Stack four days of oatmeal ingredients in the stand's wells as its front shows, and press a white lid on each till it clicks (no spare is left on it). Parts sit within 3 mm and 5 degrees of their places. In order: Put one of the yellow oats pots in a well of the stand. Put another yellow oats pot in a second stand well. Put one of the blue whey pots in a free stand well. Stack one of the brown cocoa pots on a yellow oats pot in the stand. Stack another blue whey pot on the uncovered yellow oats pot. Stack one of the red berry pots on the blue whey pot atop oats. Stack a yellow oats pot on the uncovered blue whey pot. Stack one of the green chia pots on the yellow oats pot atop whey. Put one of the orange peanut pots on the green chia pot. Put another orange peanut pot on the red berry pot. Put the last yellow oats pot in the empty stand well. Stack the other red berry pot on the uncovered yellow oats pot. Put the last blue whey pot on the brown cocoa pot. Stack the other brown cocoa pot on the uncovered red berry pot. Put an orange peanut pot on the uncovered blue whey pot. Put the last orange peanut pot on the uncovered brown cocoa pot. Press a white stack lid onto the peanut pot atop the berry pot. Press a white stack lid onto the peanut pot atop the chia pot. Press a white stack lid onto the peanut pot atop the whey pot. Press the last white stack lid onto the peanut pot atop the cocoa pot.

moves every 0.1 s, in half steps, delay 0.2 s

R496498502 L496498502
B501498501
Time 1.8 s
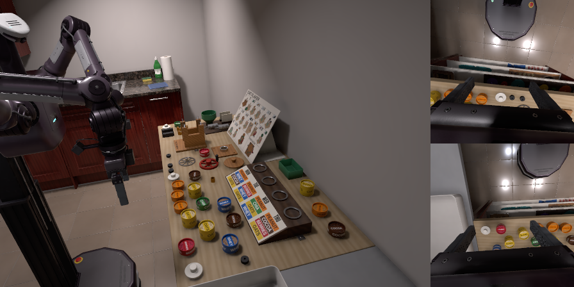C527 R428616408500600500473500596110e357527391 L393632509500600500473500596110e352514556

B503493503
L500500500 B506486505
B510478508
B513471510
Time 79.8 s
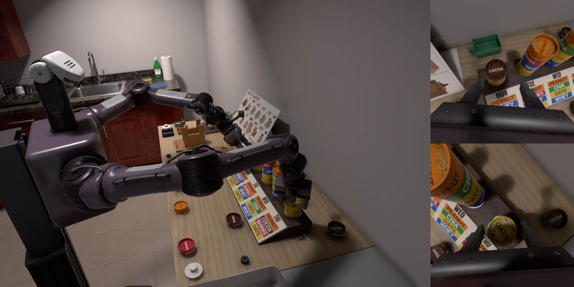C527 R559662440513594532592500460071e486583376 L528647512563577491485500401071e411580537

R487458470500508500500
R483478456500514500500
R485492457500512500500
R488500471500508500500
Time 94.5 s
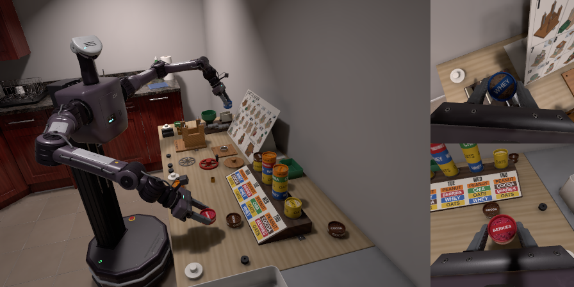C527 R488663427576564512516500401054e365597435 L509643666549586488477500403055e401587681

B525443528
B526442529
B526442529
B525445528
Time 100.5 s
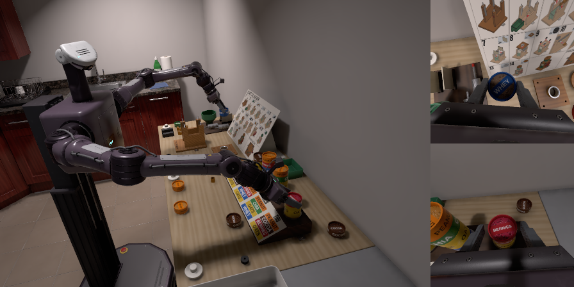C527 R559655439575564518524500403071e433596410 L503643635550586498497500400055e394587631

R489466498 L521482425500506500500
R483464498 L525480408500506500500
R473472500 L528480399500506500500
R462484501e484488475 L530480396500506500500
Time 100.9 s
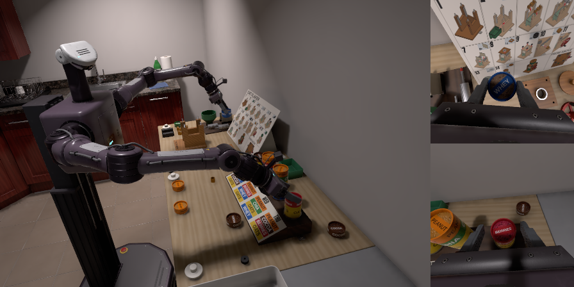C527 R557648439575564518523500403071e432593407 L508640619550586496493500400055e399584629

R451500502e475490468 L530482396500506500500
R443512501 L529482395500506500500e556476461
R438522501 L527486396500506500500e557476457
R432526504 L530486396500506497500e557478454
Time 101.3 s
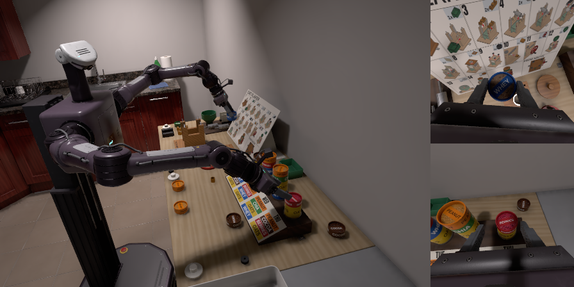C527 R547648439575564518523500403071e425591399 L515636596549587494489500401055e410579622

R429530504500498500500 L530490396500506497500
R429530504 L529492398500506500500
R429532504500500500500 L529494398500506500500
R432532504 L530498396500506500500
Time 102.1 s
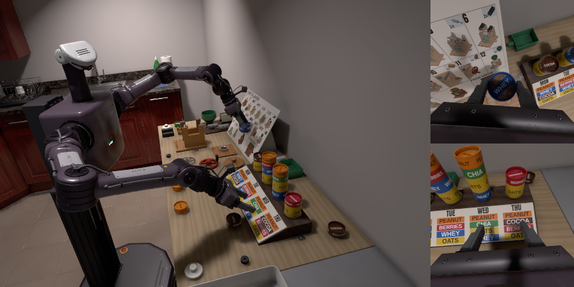C527 R519661441575564518524500403071e409595385 L529634553549587490480500402055e430574601

R456532504 L529508400501506498500e539502404
R468532503 L531508402501506498500e533504396
R480524501 L525510411498506499500
R487516502 L522518426498504499500
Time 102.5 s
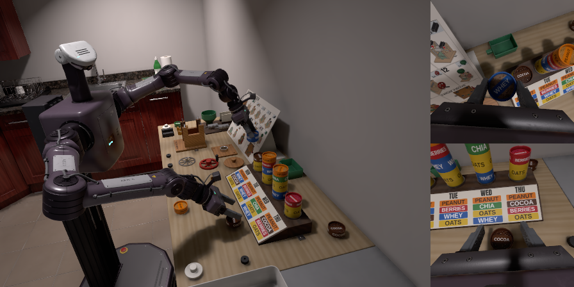C527 R508669442575564518524500403071e402598381 L537637527548587488475500403055e440574576

R493508505 L514522451
R496502505 L505522473500502500500
L501514490
hold
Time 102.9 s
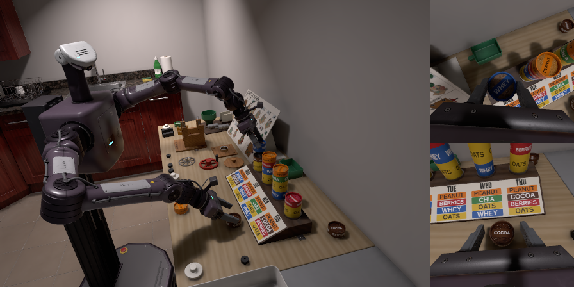C527 R506672442575564519524500403071e401599380 L540641514548587487473500404055e443577565

hold
hold
hold
hold
hold
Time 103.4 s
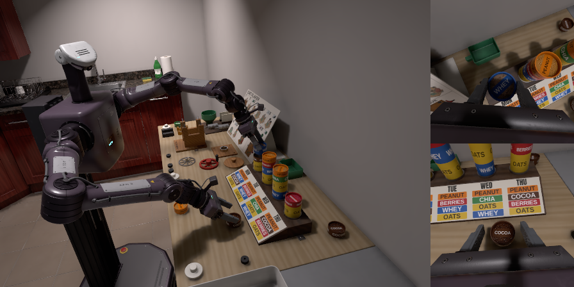C527 R506672442575564519524500403071e402599380 L541642514548587486472500404055e443579563

R499496504 L495500506
hold
L496498505
hold
hold
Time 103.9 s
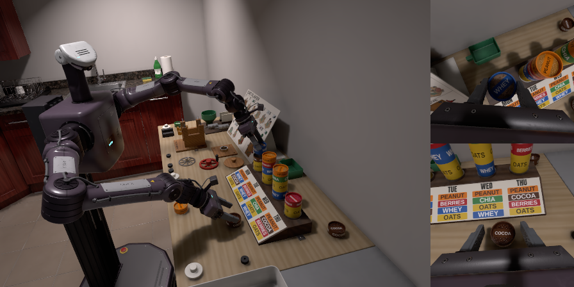C527 R507672443575564519524500403071e402599381 L541642514548587486472500404055e443579563

R497508503 L495506503
R497518503 L493512505
R497526503e515504508 L495516503
R497528500 L497516503
R499522502 L497514503501500498500
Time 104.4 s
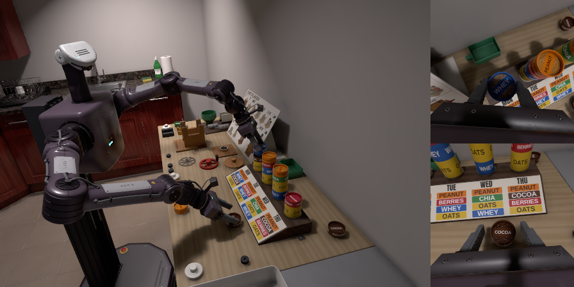C527 R507674443575564519524500403071e402600381 L540644514548587486472500404055e443579564

R497516503 L496508502
R497506503
R497500500
hold
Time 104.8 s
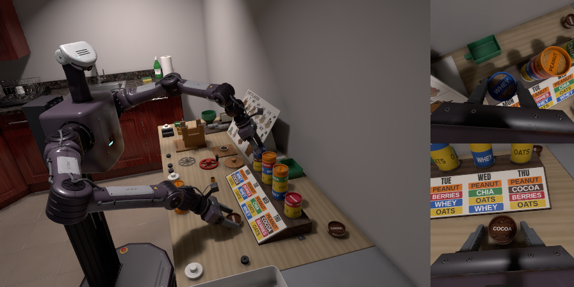C527 R507680443575564519524500403071e404601382 L540647514548587487472501404055e444581564

R497498500499500502480 L497500503498500499516
hold
L496498505
hold
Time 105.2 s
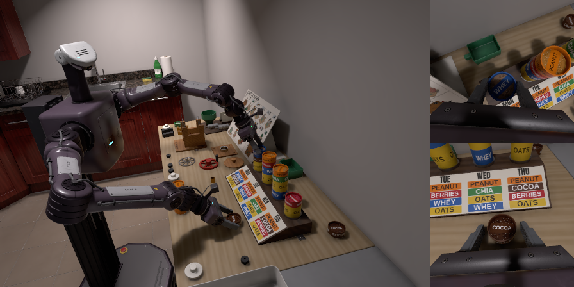C527 R506680443574564518524500403071e404601382 L540647514549586486472500404057e444581565

hold
hold
R499496502 L496498502
R499492502 L496488502
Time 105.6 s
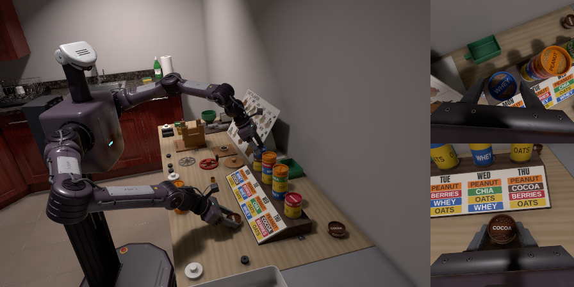C527 R506680443574564518524500403055e404601382 L540647514549586486472500404071e444581565

R499484502501500498494 L493474502
R500472503 L486460501500502500500
R503462503 L476456500
R514452502 L459468498500502500500
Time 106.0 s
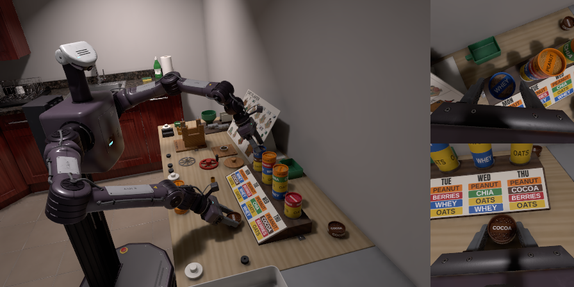C527 R507677443575564519524500403054e403600381 L539642514549586486472500404071e443578566

R524448500 L442490494500504500500
R540446500 L427506492500506500500
R551448500 L414518491499508502500
R558448498e540478524 L404522488499508502500
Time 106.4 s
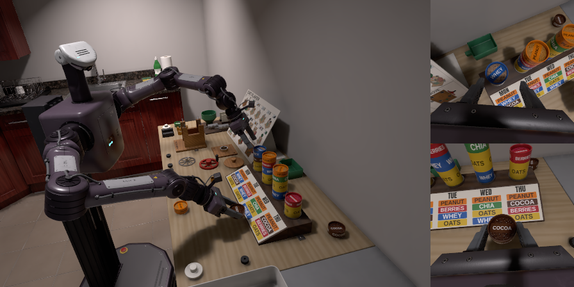C527 R511667442575564519524500403054e404598381 L530638513549586485470501405071e441575572

R558448498 L397526487502508501500
R555448498 L396526485502508501500e487500536
R555448498 L394530484499508502500
R556446496498500499500 L396530485499508502500
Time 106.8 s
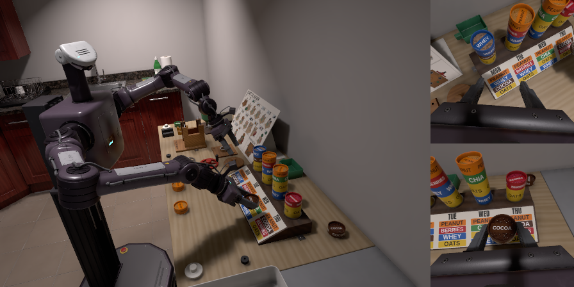C527 R526655441574564519524500403054e412593387 L506644510547586482463501407071e437575587

R558450498 L397534487500508500500
R559456499 L398538485500510500500
R561462498 L400540484502510501500e503512503
R561474498 L403542484502508501500e507508492
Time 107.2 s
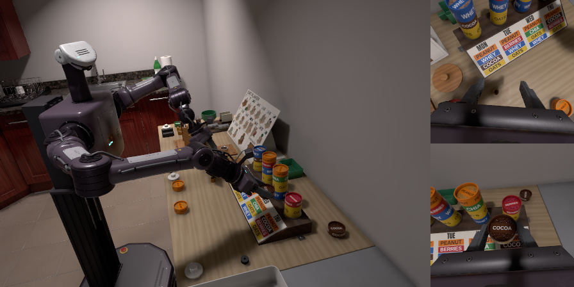C527 R538645440575564519524500403054e418590392 L486651507546586479458501409071e436577591

R559484496 L401544482499508502500e509512487
R548496497 L401544485499508502500
R538502499 L404542490500508500500
R528510498 L420542494500506500500
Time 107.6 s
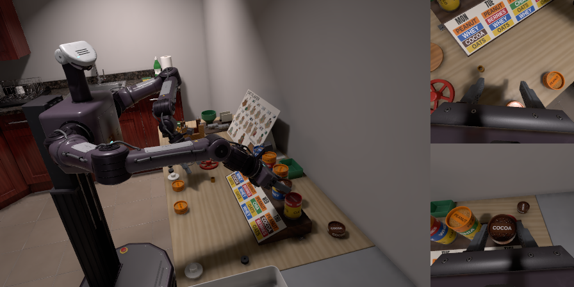C527 R552641439575564519524500403054e427589401 L464661503544586476452500412071e437579590

R521514500 L437542495500504500500
R513514501 L459532498
R506510500 L477522501502502501500
R502502501 L489512501
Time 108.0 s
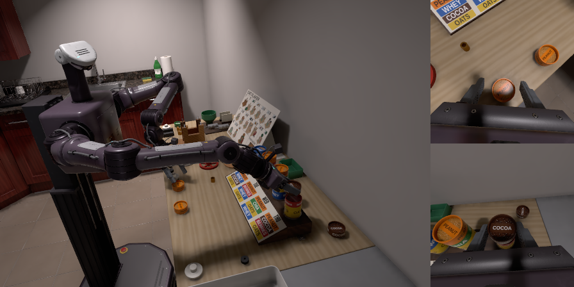C527 R558644439575564518524500403054e432591409 L448671501544586475449501414071e441584584

hold
R496498502
hold
R496498502
hold
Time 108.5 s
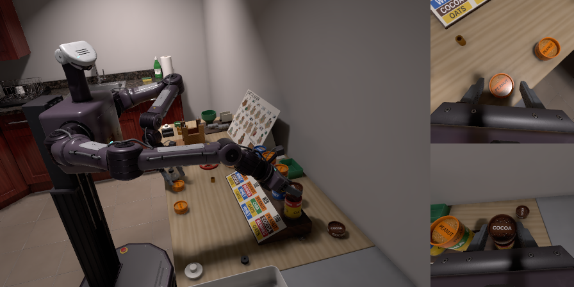C527 R559645439575564518524500403054e433591410 L447672501543587475448501414071e441585583

L500498500
R496496502
hold
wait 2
R496504502 L499508502
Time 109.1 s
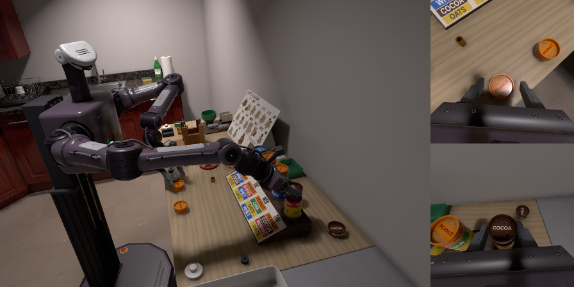C527 R559645439575564518524500403054e433591409 L447672501543587475448501414071e441585583

R496512502 L499518502497500500500
R496518502 L499526502
R496516502 L497530503
R496512502 L497524500
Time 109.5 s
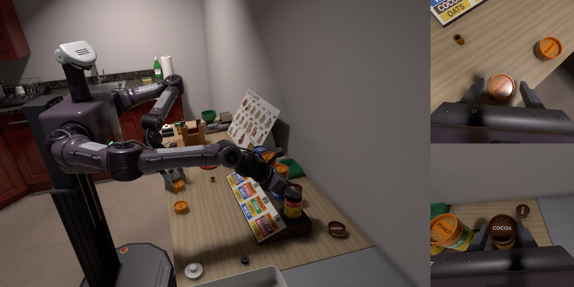C527 R559648439575564518524500403054e433592409 L447676501543586474448500414071e441588584

R496506502500500500500 L497516500e504508495
R496502502
hold
hold
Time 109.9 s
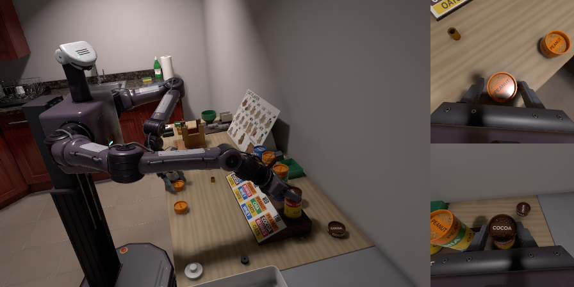C527 R559650439575564519524500403054e433593409 L447680501543586474448500414071e442590584

R497498503500500500516 L496498502500500500480
hold
L499500502
hold
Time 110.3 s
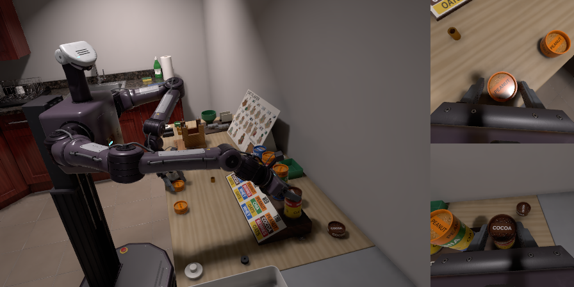C527 R559650439575564519524500403054e433594410 L447680501543586474448500414071e442590584

hold
hold
R497494500 L497496500
R497486500 L497488500500500500495
